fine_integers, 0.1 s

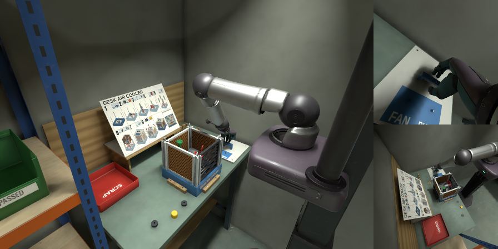R 456 -334 50, 0 -7 -100, 0 -100 7, 34, tips 15 22 125, 23 71 125, 6 71 125, -10 40 66, -22 39 60. Base. Camera -22 684 735, 55 -70 -46, -78 -62 1
45649,-33399,4967,30705,-70,-23,3401,1511,2194,12462,2345,7103,12539,578,7087,12513,-999,3990,6647,-2154,3869,5996,0,0,0

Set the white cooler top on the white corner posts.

45580,-33406,4931,30675,-69,55,3400,1475,2189,12458,2343,7108,12537,575,7137,12507,-1005,3994,6644,-2131,3865,6005,0,4,0
